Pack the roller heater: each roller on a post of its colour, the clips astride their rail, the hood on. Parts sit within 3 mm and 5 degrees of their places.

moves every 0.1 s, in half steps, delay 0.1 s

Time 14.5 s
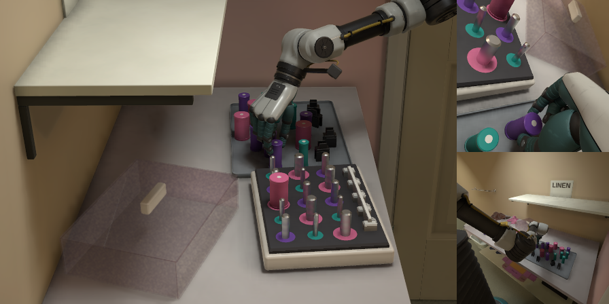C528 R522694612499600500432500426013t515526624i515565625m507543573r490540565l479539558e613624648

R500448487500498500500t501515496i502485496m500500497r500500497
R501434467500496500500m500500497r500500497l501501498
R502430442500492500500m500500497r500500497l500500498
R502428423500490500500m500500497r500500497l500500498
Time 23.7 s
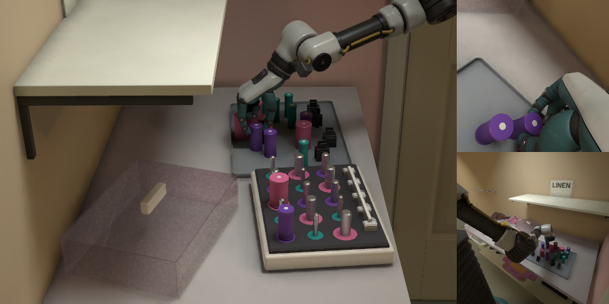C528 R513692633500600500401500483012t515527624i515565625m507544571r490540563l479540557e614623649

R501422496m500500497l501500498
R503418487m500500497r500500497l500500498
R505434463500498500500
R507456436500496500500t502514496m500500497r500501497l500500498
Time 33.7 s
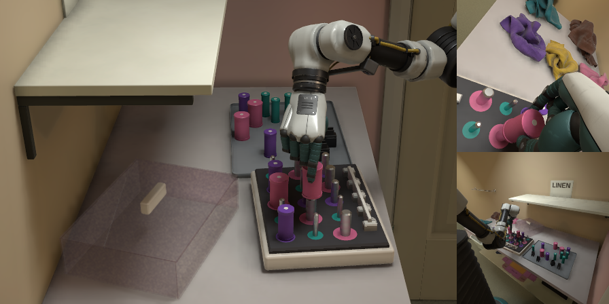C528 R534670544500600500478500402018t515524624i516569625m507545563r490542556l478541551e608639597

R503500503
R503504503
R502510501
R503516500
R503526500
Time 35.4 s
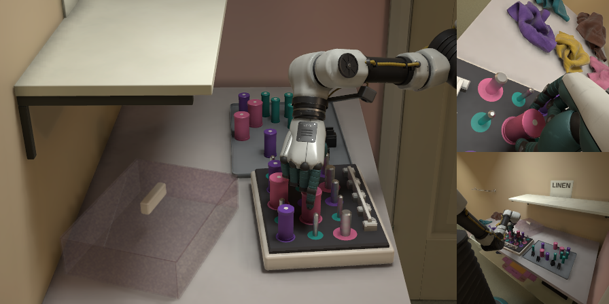C528 R534684544500600500478500402027t515517624i515576625m507544566r490541558l478541553e611640597

R501472498m499500506
R502448501t500504500i500496500m500501505r500500505l501499505
R501440508t500505500m500501502r500500502l500500502
R499448520t500503500m500500501r500500502l500500502
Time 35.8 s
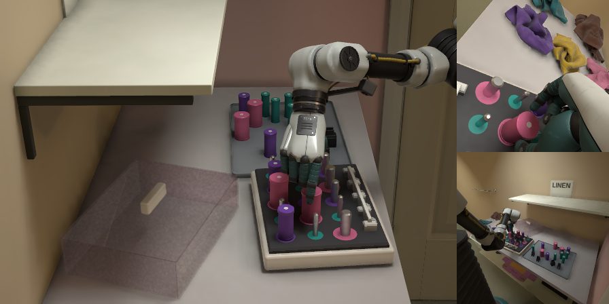C528 R534677545500600500478500402025t515519624i515575626m506543574r490541565l479539559e609639598

R494468545501502498500t500504500i500495499r499500500l500500501
R489486572501504498500t500499500i500499500
R485494595500504500500t500499500
R484496606500504500500
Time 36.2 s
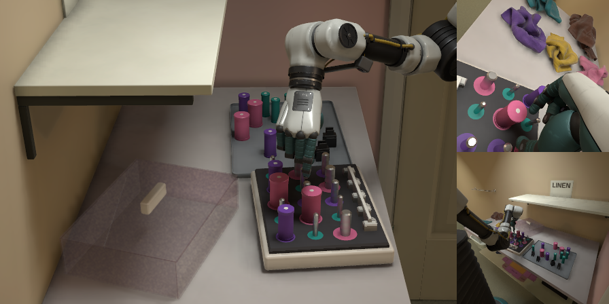C528 R532672556500600500476500403021t515522624i515571625m506543574r490541566l479539560e607637613

R484496609500504500500r501500500
R484498606500506500500
R484502606500506500500
R482510608500504500500
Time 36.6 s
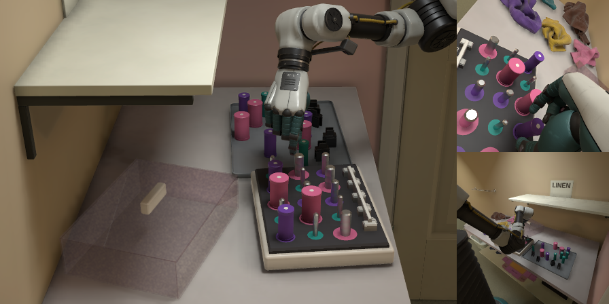C528 R528672580500600500473500404022t515521624i515572625m506543574r490541566l479539560e605627636

R484516606500504500500
R484520606500506500500
R483522604500506500500
R482524602
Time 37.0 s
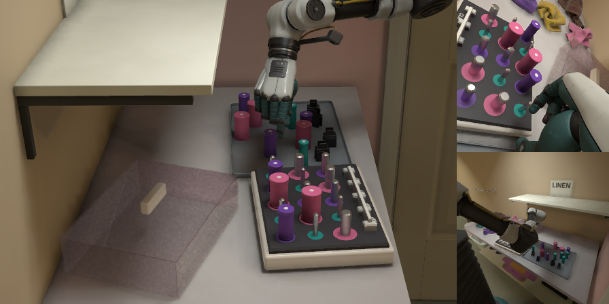C528 R524676603501600500469500405022t515521624i515572625m506543574r490541566l479539560e604617649

R484524599502504501500
R487522586500504500500
R492526562500504500500
R494528535
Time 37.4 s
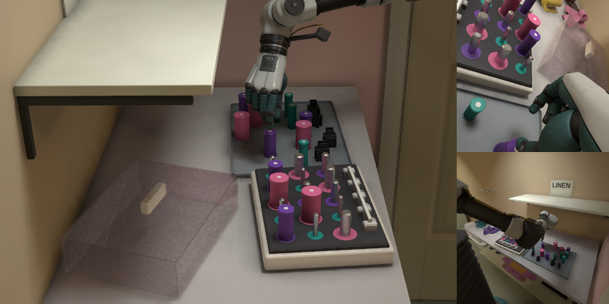C528 R521682623500600500467500406022t515521624i515572625m506543574r490541566l479539560e602612651

R499518510
R502506501
hold
hold
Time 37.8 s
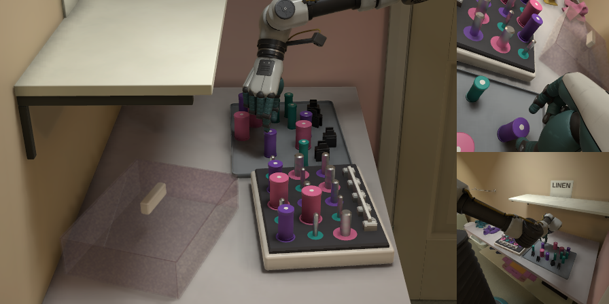C528 R520686626500600500466500406022t515521624i515572625m506543574r490541566l479539560e602614650

R503506497
R503518497502500501500t500505500i500495500
R503528497t500510500
R503530497i500495500
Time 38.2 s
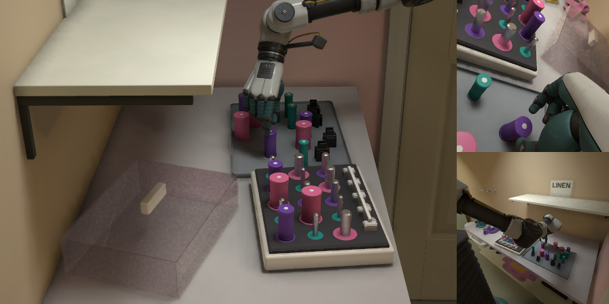C528 R520689625500600500466500406018t515523624i516570626m506543574r490541566l479539560e601616647

R503522497t500503500i500495500
R503512497i500495499
R503504500t501506498i501491497m500500498r500500498l500500498
R503496500t501512497i501487496m500500497r500500497l501500497
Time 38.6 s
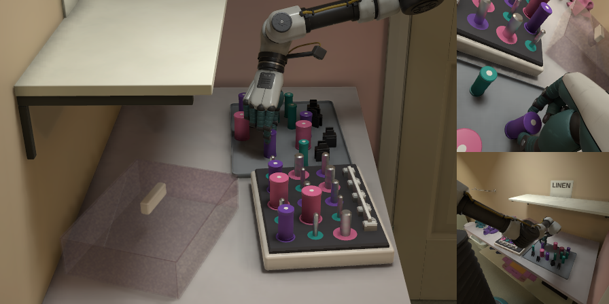C528 R520693625500600500466500406013t515527624i515567626m506543574r490541566l479539560e600618644

R503474497t501513496m500500497
R505452491t501514496i502487497m500500497r499500497l501501497
R513442469m500500497r499500497
R526446444m500500497l500500498
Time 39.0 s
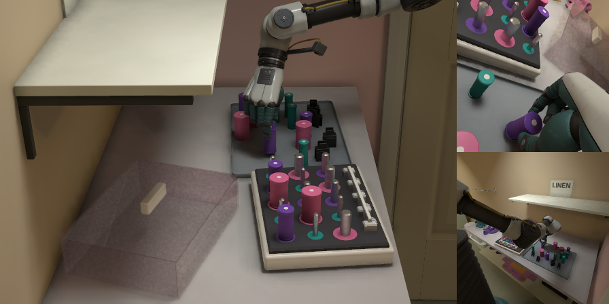C528 R520688624500600501466501406012t515528624i515566625m506543570r490541562l479540556e603615650

R536446420m500500497r500501497l500500498
R538446409
R540446403m500500497r500501497l500501498
R540448403
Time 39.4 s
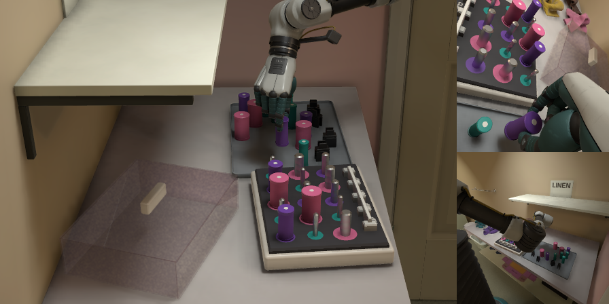C528 R527677607500600501466501406012t515528624i516566625m506543567r490541559l479540554e608613656

R540458400
R541468399m500501498r500501498l500501498
R543482393
R543492393
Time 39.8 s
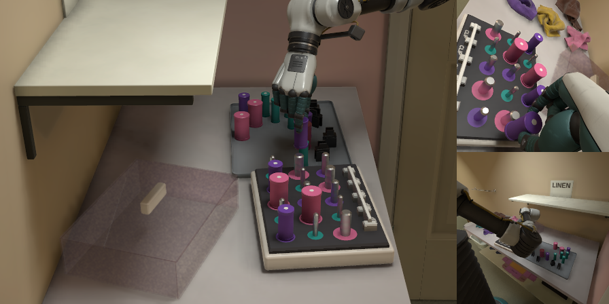C528 R536669586500600501466500406012t515528624i516566625m506544564r490542556l478541551e612624647

R543498390
R540498397
R535502412
R527506437
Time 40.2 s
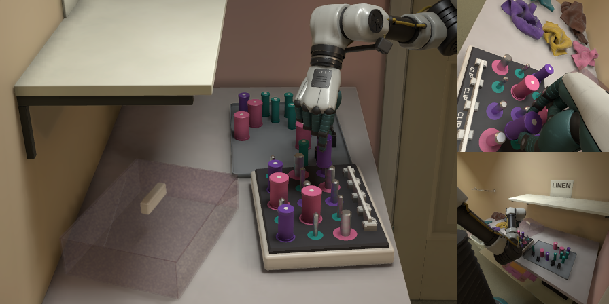C528 R545669564500600500466500406012t515528624i516566625m506544563r490542556l478542551e618640623

R516504466
R506500490
hold
hold
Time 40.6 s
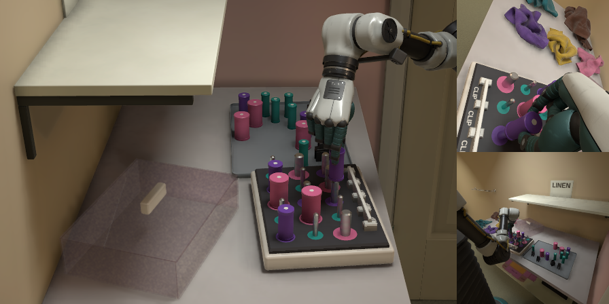C528 R547670558500600500466500406012t515528624i516566625m506544563r490542556l478542551e621642617

R501500498498500499500
R501504498
R500512500
R500518500
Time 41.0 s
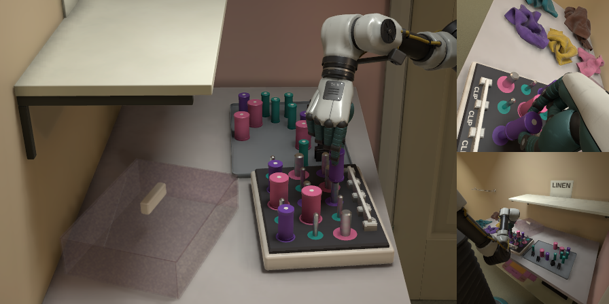C528 R547671558500600500466500406012t515528624i516566625m506544563r490542556l478542551e621642617

R501528498
R501534498
R503536500
R503534500499500502500
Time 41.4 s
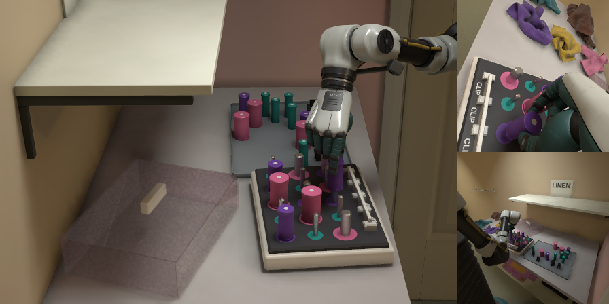C528 R547678558501600500466500406012t515528624i516566625m506544563r490542556l478542551e623643616

R503528500
R501516498500500500500t501509498i501490497r500501500
R501506498t500503499i500496499r500501500
R501502498t500499500i500501500r500499500
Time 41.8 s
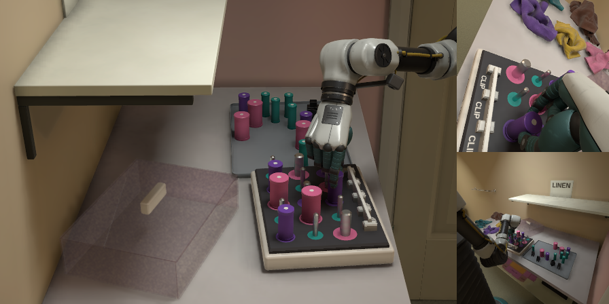C528 R547683559501600499466499406012t515528624i516566625m506544563r490543556l478542551e624644616

R503500497t500497500i500503500r500499500
Rt500496500i500505500
hold
Ri500503500m500499503r500499502l500499502
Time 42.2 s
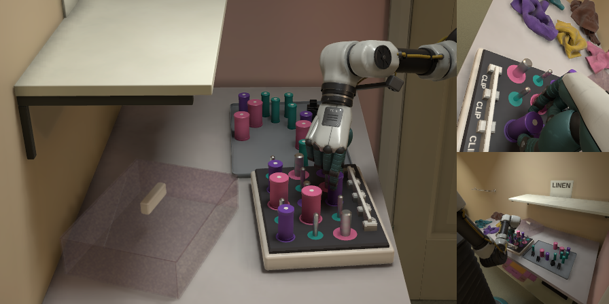C528 R547684558500600499466499406018t515524624i515570625m506544563r490542556l478542551e624644615

Rt500498500m500500506r500499504l500499503
Rm500500506r500499507l501498506
R500484500m500500506l500500504
R500460500m500499505r500500504l500500502
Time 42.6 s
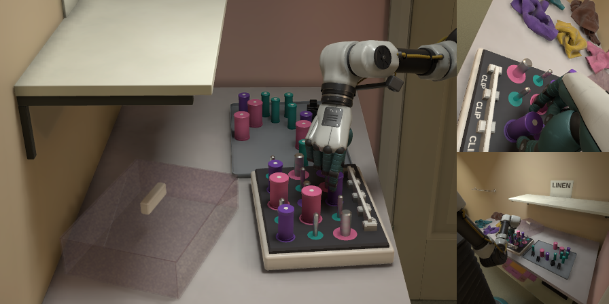C528 R547684558501600499466499406021t515522624i515572625m506544569r490540561l478540555e624644616

R500448506500498500500m500500504l500500502
R500454518500494500500r500500502
R499470544500490500500r500500502
R498486571500482500500l501500501
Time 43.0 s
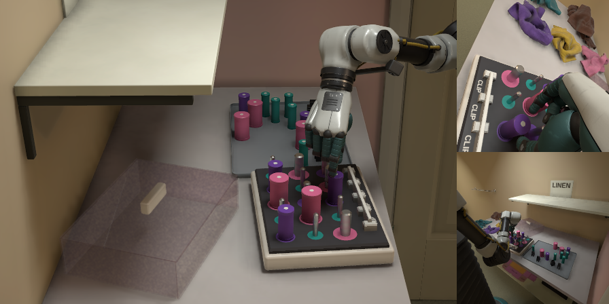C528 R547675561500600499469499405021t515522624i516572625m506544574r490541565l478540558e620640624

R496498591500476500500
R496506604500474500500l500500501
R497510610500472500500l500499501
R495510608500472500500
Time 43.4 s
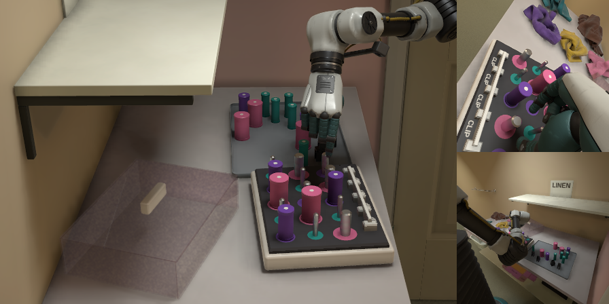C528 R546675582500600500486500401021t515522624i516572625m506544574r490541566l479540559e614624649

R493510607500472500500
R493512607500472500500
R496512607500472500500
R496512607500472500500
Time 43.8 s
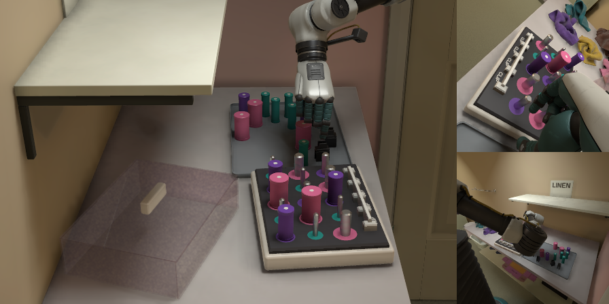C528 R544678605500600500506500400021t515522624i516572625m506544574r490541566l479539559e609607661

R495512608500472500500
R495512608501472498500
R496512607501472498500
R496512604500472500500
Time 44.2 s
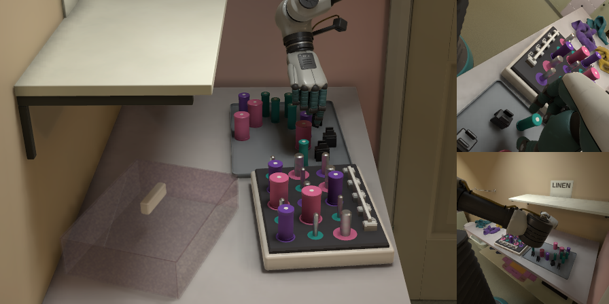C528 R543681628500600500526500403021t515522624i516572625m506544574r490541566l479539559e606604661

R499514591502474501500
R500516568503480500500
R501514540501488498500
R502506513
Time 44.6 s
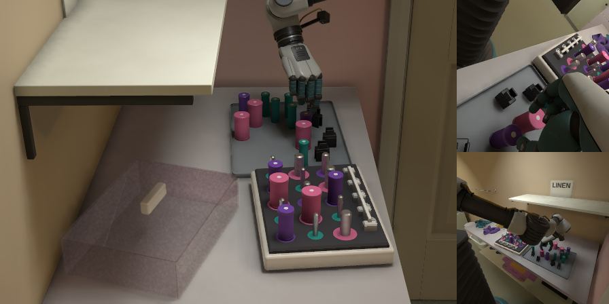C528 R542685646500600499541499409021t515522624i516572625m506544574r490541566l479539559e601608654

R503500500503498500500
hold
hold
R504506495
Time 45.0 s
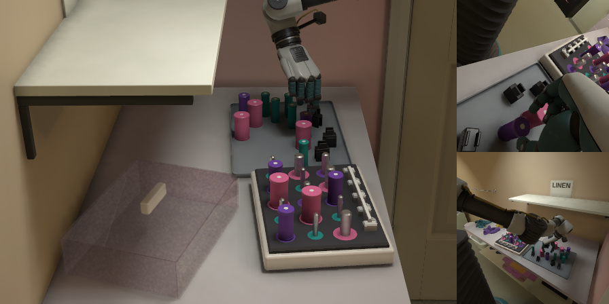C528 R542686647500600500543500410021t515522624i516572625m506544574r490541566l479539559e600608653

R504518495502500501500t500505501i499494500
R503528497t501501500i500498500
R503528497t501506499i501493499m500500499r500500499l500500499
R504522495t500505500i500495500m500500501r499500500l501500500
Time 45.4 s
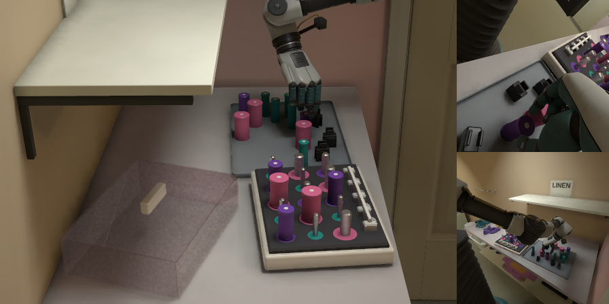C528 R542691647500600500543500410017t515524624i515569625m506544574r490541566l479539559e599612649

R503512497t500503500m500500501
Rt500501500i500499500
R504494498t500506498i501493498m500500498r500500498l500501498
R503472500t501512497i502488496m500500497r500500497l500500497
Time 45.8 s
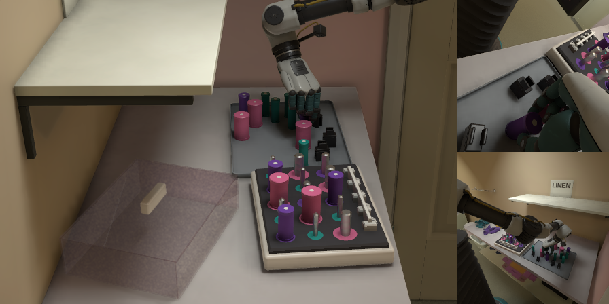C528 R542694647500600500543500410014t515526624i515567626m506544574r490540566l479539559e598613647

R503446500t501512497m500500497
R503422497502502501500t501514497i501487497m500500497r500500497l501500497
R505414488500504500500i501488497m500500497r500500497
R500426469500510500500m500500497l501501498
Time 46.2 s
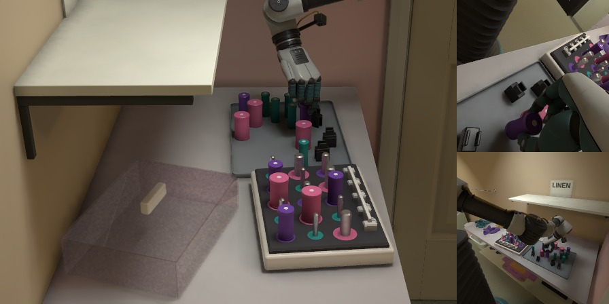C528 R542682647499600501542501409012t515528624i515565625m507544570r490540562l479539556e603603659

R497448448500516500500i502487496m500500497r500501497l500501498
R496466421498526499500
R493478403497532500500m500500497r500501497l500500498
R492482391499536502500
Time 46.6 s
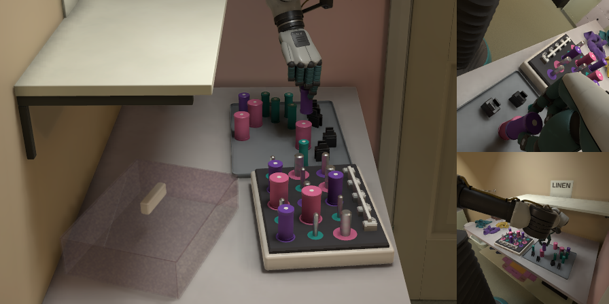C528 R541673634500600501529501404012t515528624i515565625m507544567r490541559l479540553e604595665

R491482390499538502500m500500497r500501498l500501498
R491482390499538502500
R491484390500536500500
R489484389500536500500m500501499r500501499l500501500
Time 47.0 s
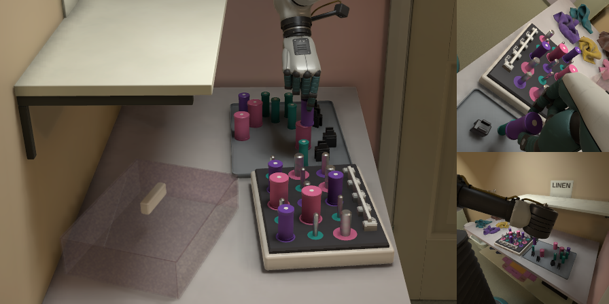C528 R539670612500600501502501400012t515528624i515565625m507544564r490542557l478541551e606599663

R489486389499538502500
R491490390499538502500
R490492387499538502500
R489494389499536502500
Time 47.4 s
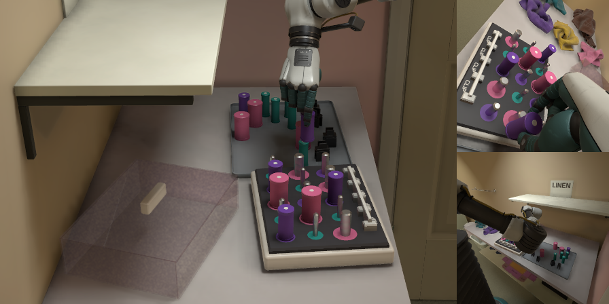C528 R537668588500600500476500403013t515528624i515565625m507545563r490543556l478542551e610621649

R491496390500536500500
R491498393500536500500
R492500404502532501500
R496508431502524501500
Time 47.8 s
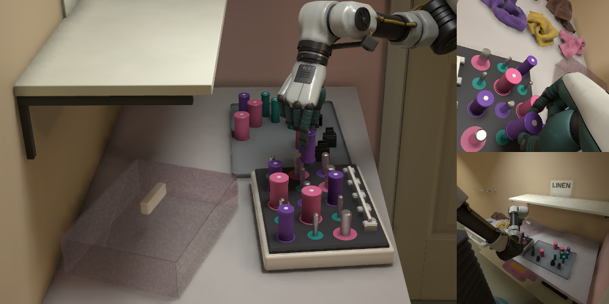C528 R535667566501600499451500413013t515528624i515565625m507545563r490543556l478542551e613639619

R498516456502516501500
R500512482
hold
R503498500
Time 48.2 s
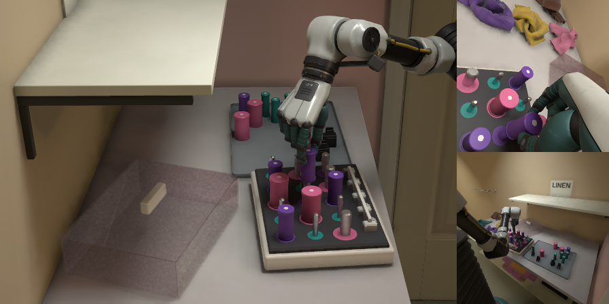C528 R534670557500600500443500418013t515528624i515565625m507545563r490543556l478542551e616642610

hold
hold
R501500498
R501506498501500498500
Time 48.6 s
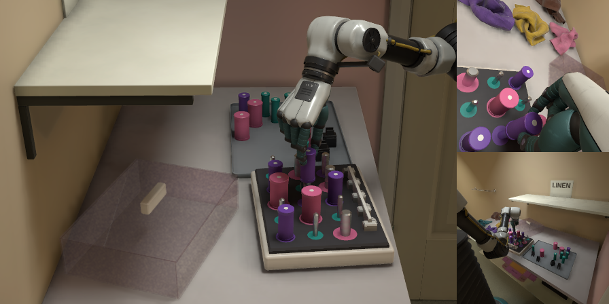C528 R534670558500600500443500418013t515528624i515565625m507545563r490543556l478542551e616642610

R503512500
R503518500t500513496
R502526501
R501532498
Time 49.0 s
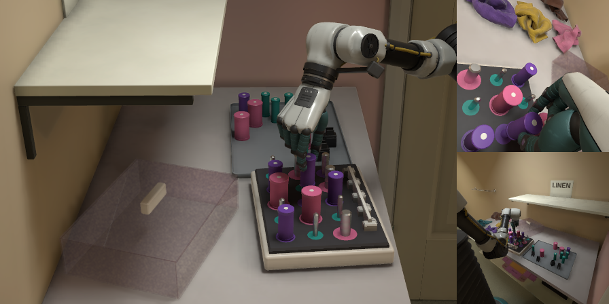C528 R534675558501600501443501418013t515528624i515565625m507545563r490543556l478542551e617642609

R501536498500500500500
R501536498
R501526498
R503516500t501510498i502490498
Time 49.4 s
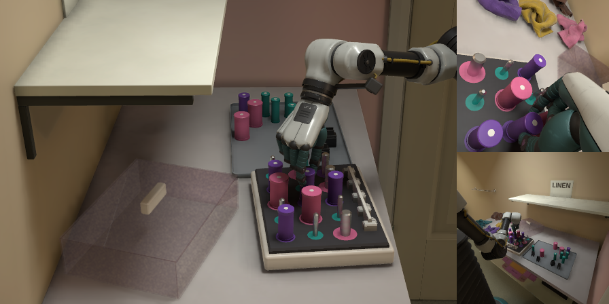C528 R534682558501600501443501418013t514528624i515565625m507545563r490543556l478542551e618643608

R503508500t500503499i500497499
Rt500499500i500501500
Rt500497500i500503500
Rt500495500i500505500
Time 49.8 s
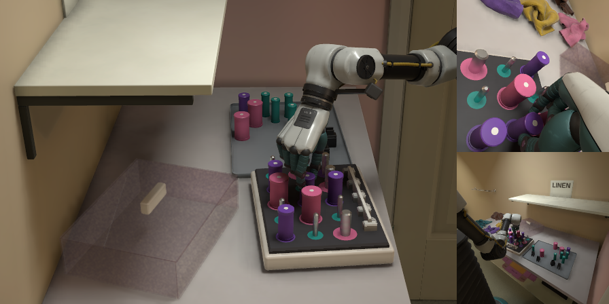C528 R534684558501600501443501418016t514526624i515567625m507545563r490543556l478542551e618643608

Rt500496500
R501498498i500503500m500499503r500499502l500499502
R501494498t501495500i500506500m500499507r500499504
R500472500m500498507r500497505l501498505
